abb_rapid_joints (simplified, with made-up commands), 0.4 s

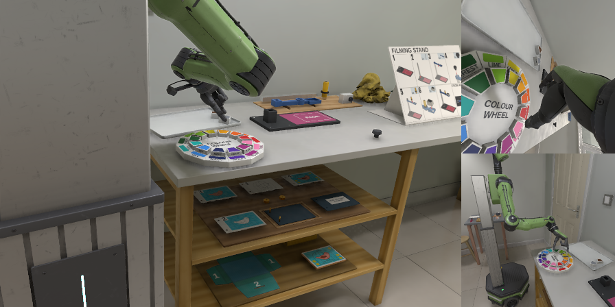R joints -10 50 101 -80 30, 372 -553 108, -35 -52 -78, 87 -50 -5, 55, tips 15 -1 124, 15 95 126, 6 44 74, -10 40 66. Torso joints 766. Base. Camera -703 92 488, 78 -49 -38, -51 -86 6
MoveAbsJ [-10.0,49.9,101.0,-80.2,29.7], v10, fine, tool0;
g_MoveTo 55.1;
Set_thumb [15.0,-0.9,124.5];
Set_index [14.7,94.7,125.6];
Set_middle [6.4,43.8,74.0];
Set_ring [-9.9,40.2,66.1];
Set_torso [766.3];
Set_base [0.0,0.0,0.0];

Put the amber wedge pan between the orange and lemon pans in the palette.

MoveAbsJ [-15.0,53.9,112.0,-90.0,27.1], v150, fine, tool0;
g_MoveTo 54.9;
Set_thumb [15.4,-0.6,124.3];
Set_index [15.6,94.0,125.4];
Set_middle [6.4,43.8,74.1];
Set_ring [-9.9,40.2,66.2];
Set_base [0.2,0.0,0.0];
